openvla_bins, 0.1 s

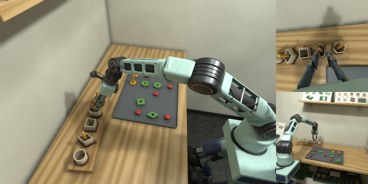R -211 63 867, -46 63 63, -2 -71 70, 29. Base. Camera 1606, 1 -70 -71

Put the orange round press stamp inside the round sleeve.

141 117 133 128 128 128 85 128 128 128
